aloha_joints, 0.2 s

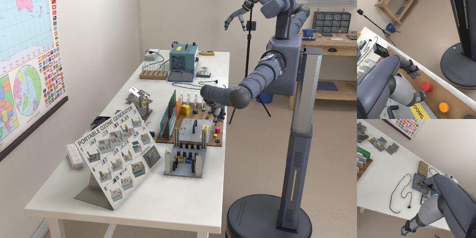R joints 40 123 -11 118 117 -69 19, 361 -411 441, 0 0 -100, 100 0 0, 96, tips 15 -12 123, 21 106 124, 4 106 125, -13 107 122, -28 104 102. L joints 63 75 -86 127 104 -56 -65, 314 211 75, 0 0 -100, 26 97 1, 37, tips 15 -21 125, 24 -72 125, 7 -73 125, -10 -41 65, -21 -39 59. Torso joints 818. Base. Camera -45 1949 909, 29 -86 -42, -95 -32 0
[1.092, 1.309, -1.508, 2.213, 1.820, -0.979, -1.143, 0.38, 0.015, -0.021, 0.125, 0.024, -0.072, 0.125, 0.007, -0.073, 0.125, -0.010, -0.041, 0.065, -0.021, -0.039, 0.059, 0.706, 2.151, -0.200, 2.065, 2.050, -1.209, 0.327, 1.00, 0.015, -0.012, 0.123, 0.021, 0.106, 0.124, 0.004, 0.106, 0.125, -0.013, 0.107, 0.122, -0.028, 0.104, 0.102, 0.818, 0.000, 0.000, 0.000]

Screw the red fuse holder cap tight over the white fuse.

[1.043, 1.286, -1.530, 2.174, 1.786, -0.935, -1.175, 0.38, 0.015, -0.021, 0.125, 0.023, -0.072, 0.125, 0.006, -0.073, 0.125, -0.010, -0.041, 0.065, -0.022, -0.039, 0.059, 0.707, 2.151, -0.201, 2.065, 2.051, -1.209, 0.327, 1.00, 0.015, -0.012, 0.123, 0.021, 0.106, 0.124, 0.004, 0.106, 0.125, -0.013, 0.107, 0.122, -0.028, 0.104, 0.102, 0.818, 0.000, 0.000, 0.000]
